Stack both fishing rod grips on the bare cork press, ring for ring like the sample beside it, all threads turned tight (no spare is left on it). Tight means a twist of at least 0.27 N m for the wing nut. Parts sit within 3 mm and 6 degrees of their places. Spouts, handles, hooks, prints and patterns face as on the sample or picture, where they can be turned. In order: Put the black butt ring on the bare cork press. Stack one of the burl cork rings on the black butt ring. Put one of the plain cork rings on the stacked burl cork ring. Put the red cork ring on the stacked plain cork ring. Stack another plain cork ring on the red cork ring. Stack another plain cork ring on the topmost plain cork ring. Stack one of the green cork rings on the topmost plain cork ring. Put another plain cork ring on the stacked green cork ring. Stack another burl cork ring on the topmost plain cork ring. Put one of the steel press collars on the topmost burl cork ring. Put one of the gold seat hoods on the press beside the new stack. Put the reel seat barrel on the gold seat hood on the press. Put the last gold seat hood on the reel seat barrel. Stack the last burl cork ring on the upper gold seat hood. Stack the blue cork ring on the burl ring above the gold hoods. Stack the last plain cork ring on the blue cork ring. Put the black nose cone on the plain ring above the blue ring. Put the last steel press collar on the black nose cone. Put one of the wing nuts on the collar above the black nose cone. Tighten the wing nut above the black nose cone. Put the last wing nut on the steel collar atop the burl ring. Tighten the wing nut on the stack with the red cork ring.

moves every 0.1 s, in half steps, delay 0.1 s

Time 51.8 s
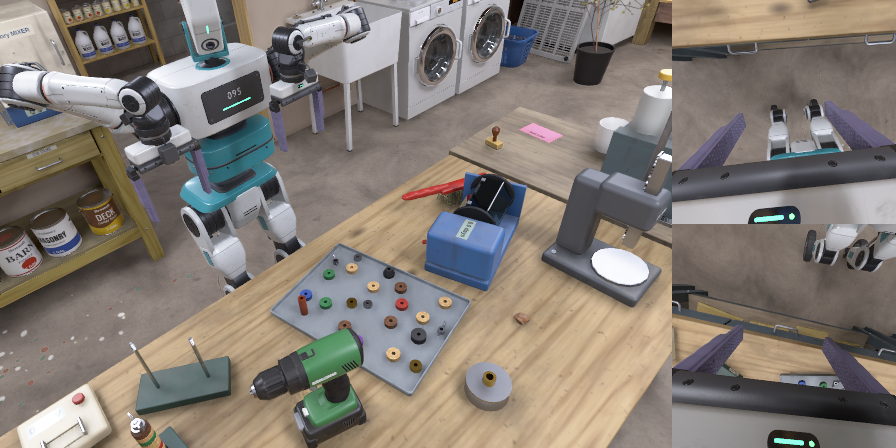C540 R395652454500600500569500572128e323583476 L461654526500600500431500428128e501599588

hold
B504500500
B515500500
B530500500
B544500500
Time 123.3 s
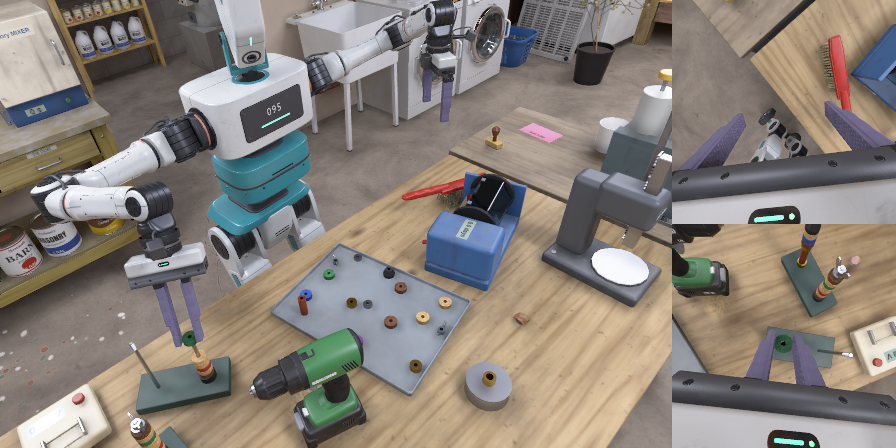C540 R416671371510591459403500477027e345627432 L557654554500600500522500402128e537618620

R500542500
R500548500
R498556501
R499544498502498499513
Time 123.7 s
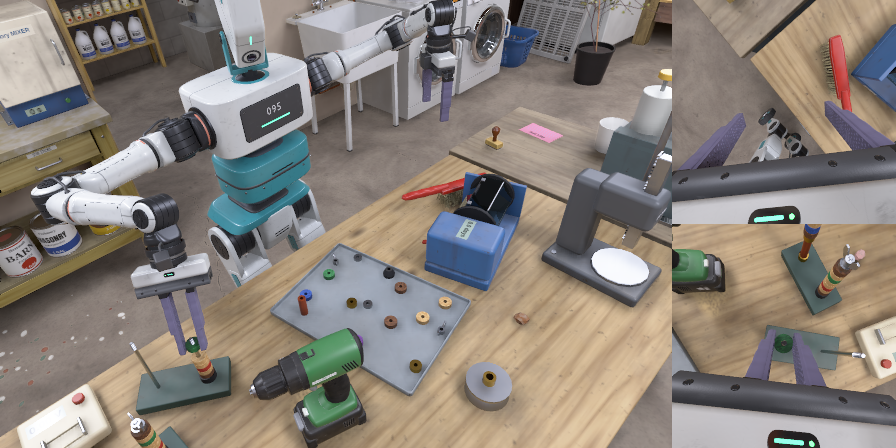C540 R416681371509591459403499477027e343629432 L557654554500600500522500402128e537618620

R500516500
hold
hold
hold
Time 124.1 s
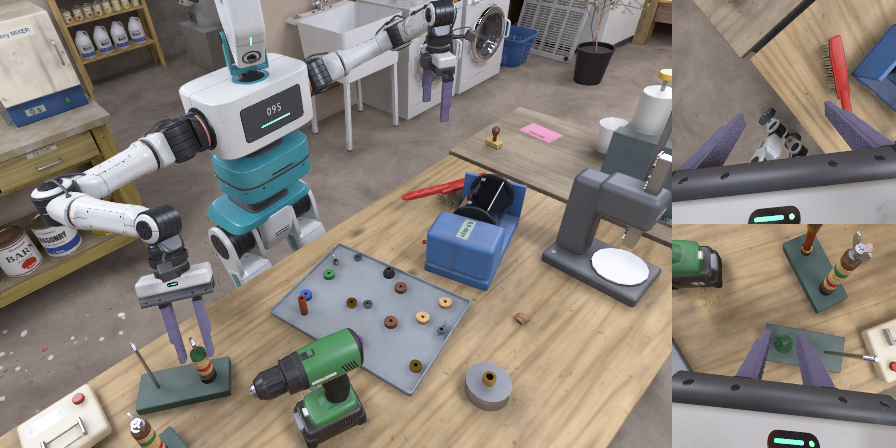C540 R416683371510591459403500476040e343629433 L557654554500600500522500402128e537618620

hold
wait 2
R500474506
R500446513e501488502
R509422520500498500500e508478498
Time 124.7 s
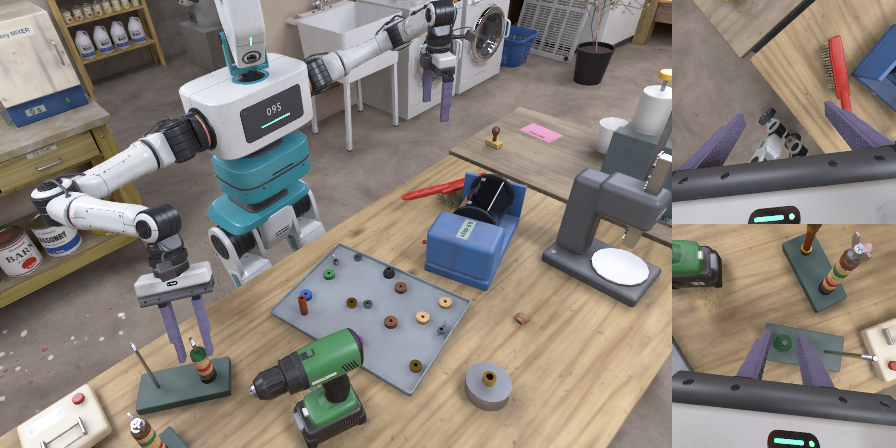C540 R416679372510591459403500476040e343628433 L557654554500600500522500402128e537618620

R524418524500496500500
R559448525500488500500
R590484525502482499500
R603508526502480499500
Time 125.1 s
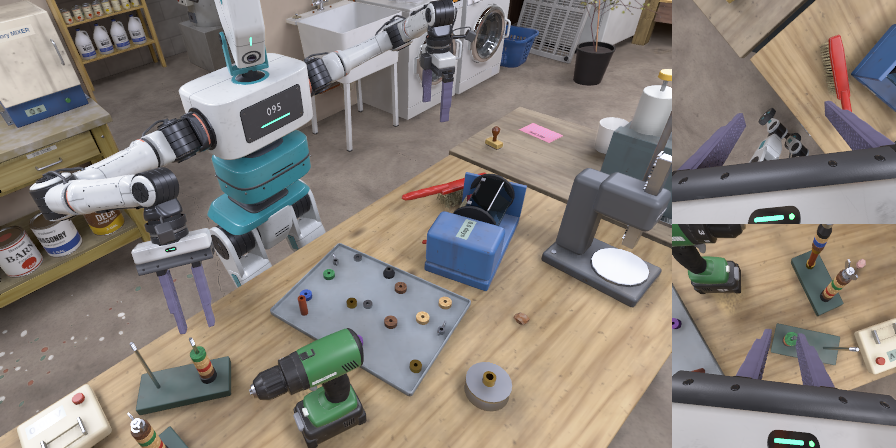C540 R425665377513591460405500470040e350623429 L557654554500600500522500402128e537618620

R605520525500480500500
R603526526500480500500
R601526526499480498500e561484480
R600526524499480498500e564484483
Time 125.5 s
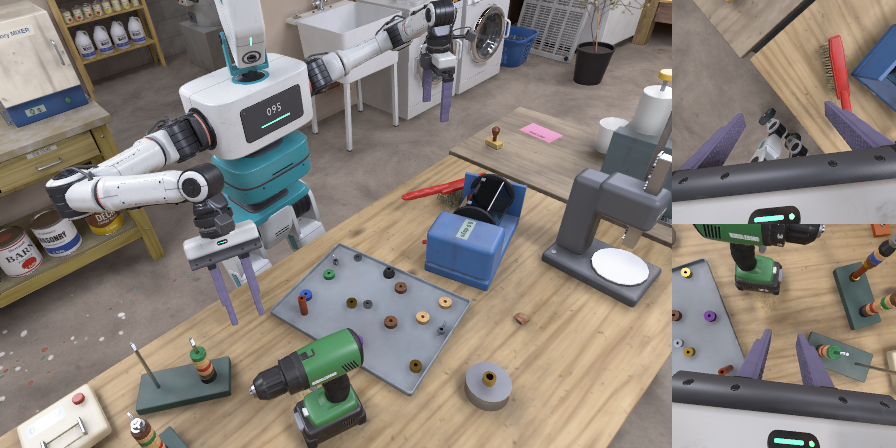C540 R448670383519591463410500456040e365619424 L557654554500600500522500402128e537618620

R600526524499480498500e571488485
R603526526499482496500
R603524526499482496500
R600524524499480496500
